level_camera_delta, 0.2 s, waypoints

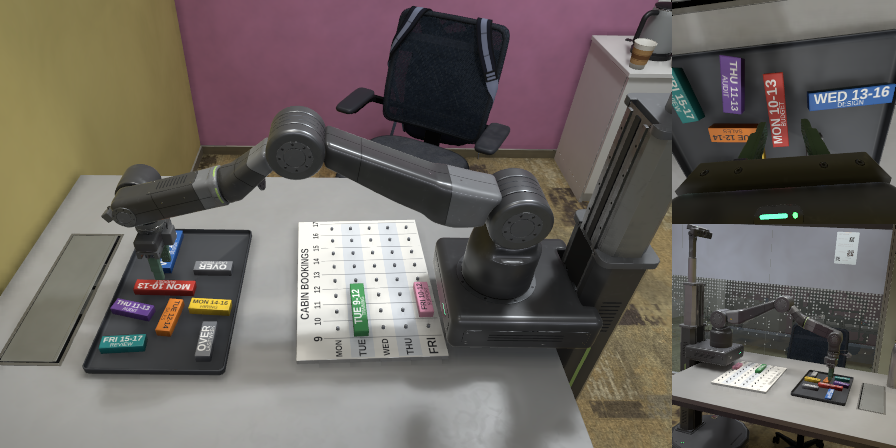R -392 857 869, 1 100 0, 2 0 100, 48. Base. Camera 932, 1 64 77, 100 -1 0

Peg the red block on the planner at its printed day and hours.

R496503490500500500500 B500500500
